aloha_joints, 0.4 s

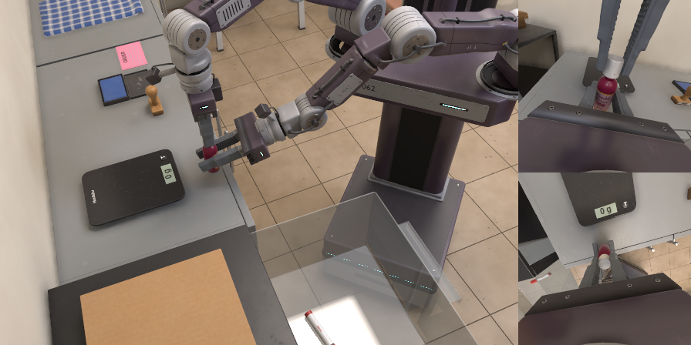R joints 23 44 55 0 81 -155, 502 -375 932, 0 0 -100, -75 -67 0, 23. L joints -52 69 66 1 -28 -1, 512 -389 864, 59 -75 -29, -79 -62 0, 31. Torso joints 556. Camera 1149 110 1706, -58 -32 -75, -42 90 -6
[-0.907, 1.202, 1.148, 0.011, -0.483, -0.012, 0.28, 0.399, 0.776, 0.959, 0.000, 1.406, -2.699, 0.21, 0.556]

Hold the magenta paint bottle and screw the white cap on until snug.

[-0.907, 1.202, 1.152, 0.011, -0.484, -0.012, 0.19, 0.397, 0.772, 0.974, 0.000, 1.395, -2.696, 0.13, 0.556]
